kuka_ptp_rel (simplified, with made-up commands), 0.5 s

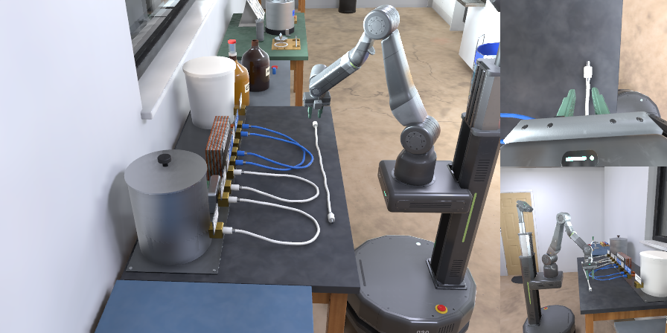R joints 29 33 100 -26 38 74, 426 -340 83, 4 -33 -94, -99 -11 0, 31. Torso joints 367. Base. Camera 562 1604 1020, 7 -85 -53, -100 -6 -3

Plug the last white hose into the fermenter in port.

PTP_REL {A1 2.95, A2 4.62, A3 -0.69, A4 -3.31, A5 -2.86, A6 5.48}
